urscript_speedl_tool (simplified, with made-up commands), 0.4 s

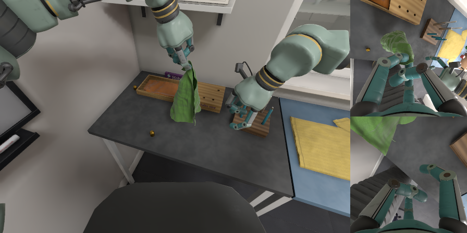R 170 362 338, -32 94 15, 92 35 -18, 48, tips 0 28 102, 30 17 147, -30 17 147. L 38 244 442, 37 91 18, 78 -41 47, 14, tips 0 -29 101, 8 -3 146, -8 -3 146. Base. Head -1 47. Camera 565, 0 74 68, 100 0 0

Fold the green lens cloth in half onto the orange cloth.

right: speedl(in_tool([0.016, 0.023, 0.012, 0.30, 0.05, 0.16]), a=5)
right: rq_move(169)
right: set_thumb([0.000, 0.000, 0.000])
right: set_index([0.000, 0.000, 0.000])
right: set_middle([0.000, 0.000, 0.000])
left: speedl(in_tool([0.004, 0.008, -0.002, 0.03, 0.32, -0.73]), a=5)
left: rq_move(255)
left: set_thumb([0.000, 0.000, 0.002])
left: set_index([0.000, 0.000, 0.000])
left: set_middle([0.000, 0.000, 0.000])
set_base([0.000, 0.000, 0.000])
set_head([0.00, 0.00])
